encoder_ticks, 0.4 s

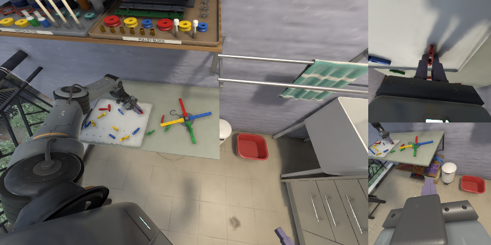R joints -15 113 -56 127 35 27 57, 310 -327 229, 49 76 -43, 84 -55 0, 0. L joints 47 66 -80 42 -60 38 -7, 380 610 23, 14 -45 -88, 95 31 0, 16. Torso joints 514. Base. Camera 209 40 807, 35 29 -89, 63 -77 0
1873,3336,1409,3497,2447,2361,2701,0,2580,2804,1139,2525,1361,2485,1973,16,514,0,0,2048

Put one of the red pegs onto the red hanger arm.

1873,3335,1409,3497,2446,2360,2701,0,2578,2831,1159,2567,1356,2468,1979,0,514,0,0,2048
